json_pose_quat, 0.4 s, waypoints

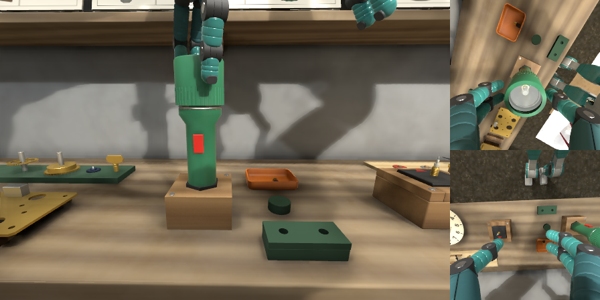R 401 -183 240, 0 2 -100, 1 100 2, 69, tips 0 -44 145, 12 42 146, -12 43 146. L 446 31 187, 0 1 -100, -93 -36 0, 68, tips 0 43 145, 12 -42 146, -12 -41 146. Base. Head 0 14. Camera 189 0 155, 97 0 -24, 0 -100 0
{"right": {"position": [0.401, -0.183, 0.240], "rotation": [0.002, -0.003, -1.000, -0.008], "gripper": 0.069, "thumb": [0.000, -0.044, 0.145], "index": [0.012, 0.042, 0.146], "middle": [-0.012, 0.043, 0.146]}, "left": {"position": [0.446, 0.031, 0.187], "rotation": [0.002, -0.826, 0.564, 0.003], "gripper": 0.068, "thumb": [0.000, 0.043, 0.145], "index": [0.012, -0.042, 0.146], "middle": [-0.012, -0.041, 0.146]}, "base": [0.000, 0.000, 0.000], "head": [-0.001, 0.243]}

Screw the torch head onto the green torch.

{"right": {"position": [0.401, -0.183, 0.241], "thumb": [0.000, -0.043, 0.145]}, "left": {"position": [0.447, 0.030, 0.187], "rotation": [0.004, -0.991, 0.132, 0.001], "thumb": [0.000, 0.044, 0.145], "middle": [-0.012, -0.042, 0.146]}}
